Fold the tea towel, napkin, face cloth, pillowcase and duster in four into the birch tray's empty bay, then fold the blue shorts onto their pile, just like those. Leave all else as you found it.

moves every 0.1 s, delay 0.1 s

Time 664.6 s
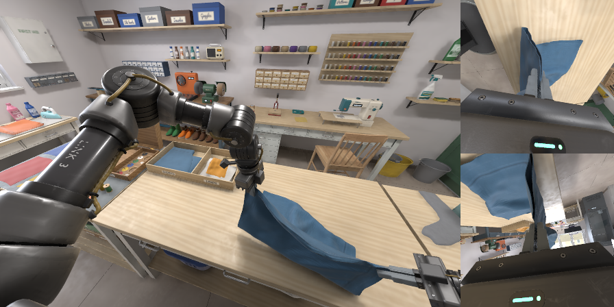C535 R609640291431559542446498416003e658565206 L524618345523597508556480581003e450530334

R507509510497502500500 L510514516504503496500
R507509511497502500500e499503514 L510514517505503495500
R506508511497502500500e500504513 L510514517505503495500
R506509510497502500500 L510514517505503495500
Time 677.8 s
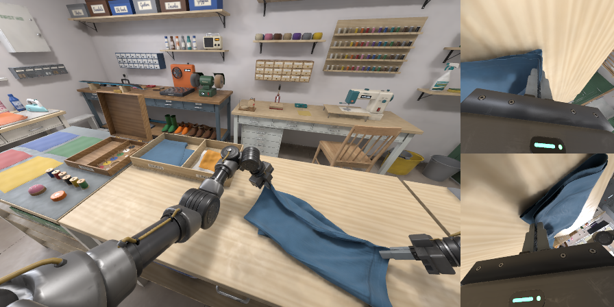C535 R623643302433569527435463434003e658562226 L549643375549586510563457565003e478605320

R500500501496500504500 L500499502490500510500
R500501501496500504500 L501500502490500510500
R500501501496500504500 L500499503491500509500e512452509
R500501501496500503500 L500500502491500509500e513463503
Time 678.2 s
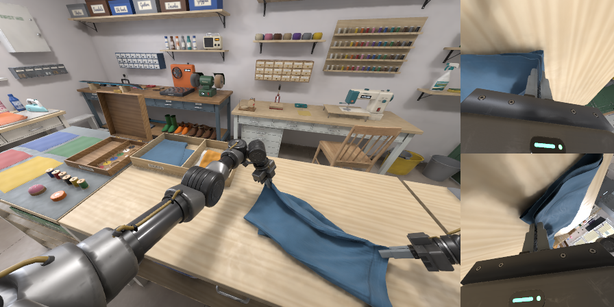C535 R623643303429567523437455436003e658563230 L550642376536593496568476570003e483583327

R500501501496500503500 L500500502492500509500
R500501501496500503500 L500501499492500508500
R500500501 L500500499495500505500
hold
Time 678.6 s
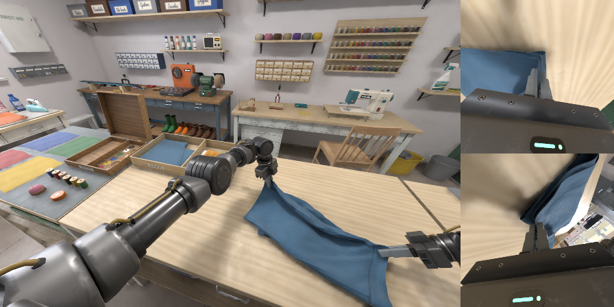C535 R623644303427565520439450439003e657563233 L550642376527595487570490571003e487576326

hold
hold
hold
hold
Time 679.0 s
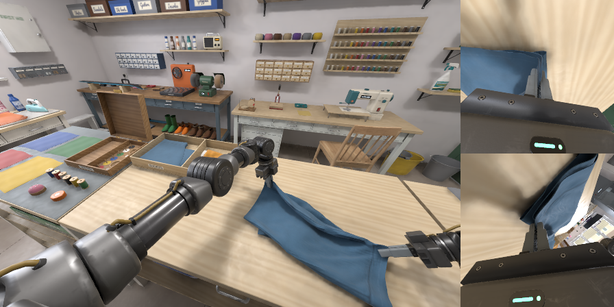C535 R623644303427565520439450439003e657563233 L550642376526596486570491571003e488577325

hold
L499501501
hold
hold
L500499500
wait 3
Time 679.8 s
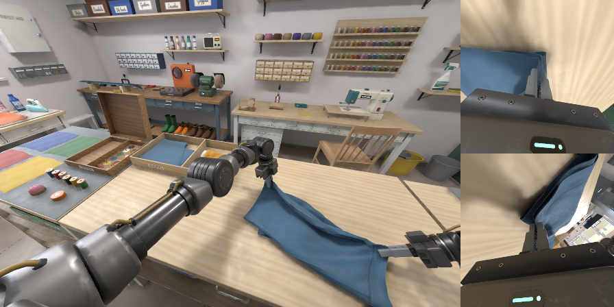C535 R623644303427565520439450439003e657563233 L550642376526596486570491571003e488577325

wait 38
R500500500500500500510 L500500500500500500510
R500500500500500500505 L500500500500500500505
R500500501500500500508 L500500500500500500508e503505499
R500500501 Le503507498
R500500501 L500500501
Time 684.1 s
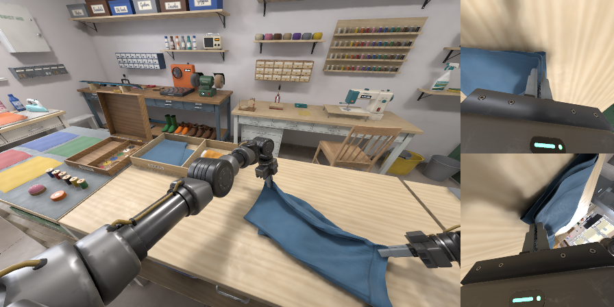C535 R623644303427565520439450439003e657563233 L550642376526596486570491571003e488578325

Le503503499
hold
hold
R500499500500500500505 L500499500500500500506
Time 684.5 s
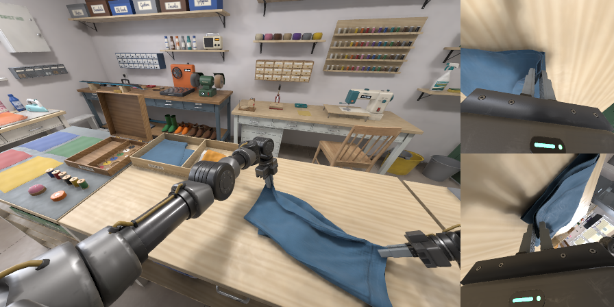C535 R623644304427565520439450439011e657563233 L550643376526595486570491571011e489580324

R500500500
R500500501 L500500500e502502499
Le501497501
Le499488503
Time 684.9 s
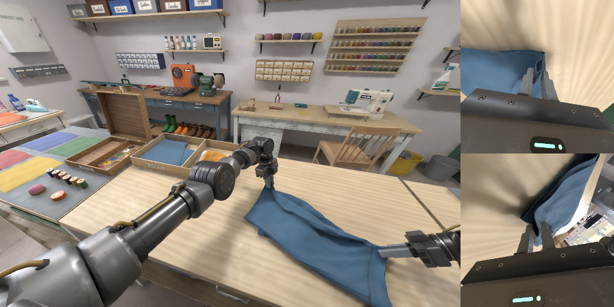C535 R624644304427565520439450439016e657563234 L550642377526595486570491571017e489580324

Le498481505
Le500481504
R500500500500500500506 L500499500500500500505e502487502
Le502497500
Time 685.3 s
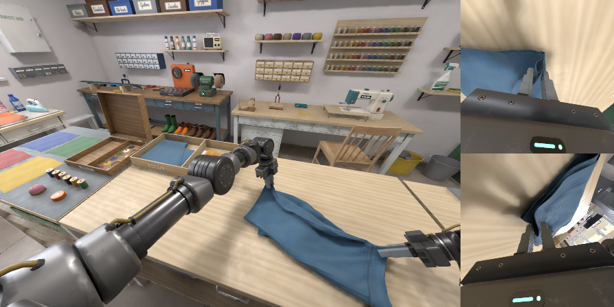C535 R624644304427565520439450439016e657563234 L550643376526595486570491571017e489574325

L500500500
L500500501
R500499501 L500500502
R503498502 L502498504503500497500e495498504
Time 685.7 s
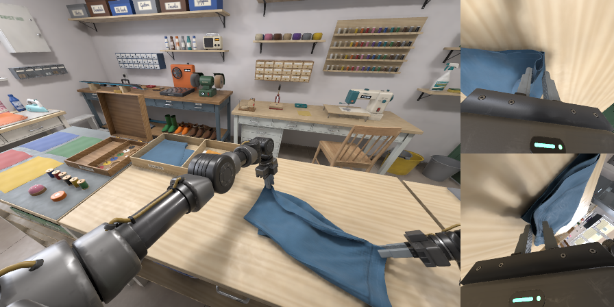C535 R624644304427565520439450439022e657563234 L550643377526596486570491571022e489574325

R506496503 L503495506506500494500e489492510
R508495503 L503493507508500493500e486494509
R507494504 L503493507508500492500e489496506
R508494504 L504493506508500492500e492493505
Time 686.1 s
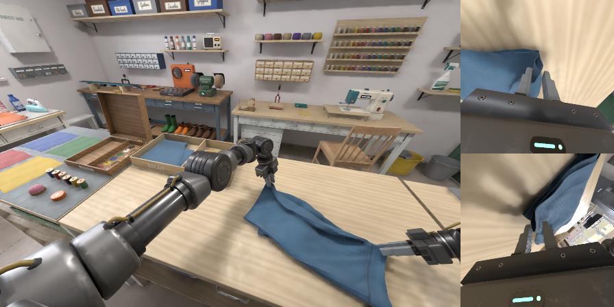C535 R626643305427565520439450439022e656563235 L551641379532595493569482570022e486573327

R508495504 L503493507507500492500e495491504
R507495502 L503492507507499493500e498492502
R505493501 L500491505506498494500e499494501
R504492499 L497486511507496494500e494502503
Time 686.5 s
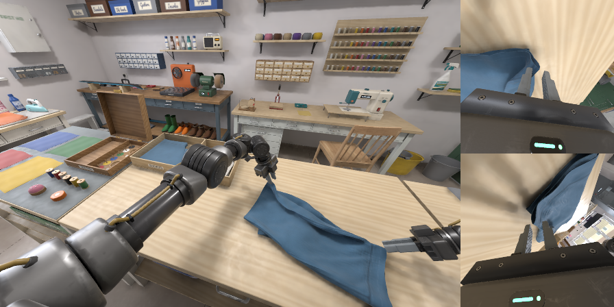C535 R629640306427565520439450439022e656561237 L553638382542591504565466568022e484570328

R505493499 L497488505506497495500e485514506
R506492499 L497493496504498496500e472527510
R507490500 L498497489504498496500e463538510
R509488499 L497492496507495493500e460539509
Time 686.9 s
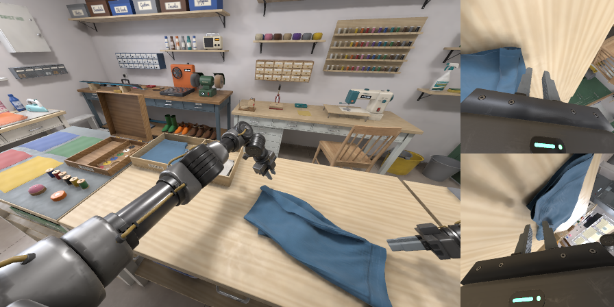C535 R631638306427565520439450439022e656560237 L552634383547587512561458567022e479575330

R509486499 L497485501510494491500e464536505
R508486498501499499500 L496483501509494492500
R504487497502495495500e501493500 L494485495506495495500
R500488496503492491500e501492499 L492488489502496498500
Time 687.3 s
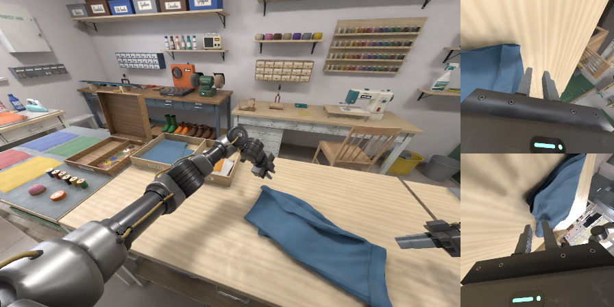C535 R635633306427565520439451438022e656557236 L551630382554581525551445566022e465589333

R497488495504491489500e500491496 L490490486501496499500
R496487495505491488500 L489490485500496500500e487502501
R495488494505490488500 L489491484500496500500e486496504
R496488494505490488500 L490490484500496500500e487493505
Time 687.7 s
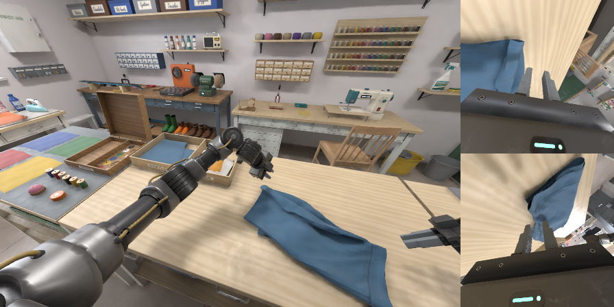C535 R634628304435574516440462429022e656553234 L547625377554579530546443568022e459593333

R496489495504490489500 L490491485500496500500e487492505
R497488496505491489500 L490491486500496500500e488488506
R496488496505491489500 L490491485499496500500e488487506
R496488495505491488500 L490491485499496500500e488486506
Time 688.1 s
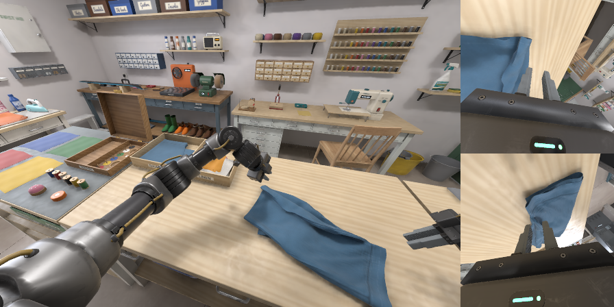C535 R633623302445583513445477420022e656548232 L543622372552579534542442570022e453590335

R496487495504490488500 L489490484500496500500e488484506
R497489495504491490500 L490492487500496500500e490486505
R498494497502495494500 L494496492
R499498499
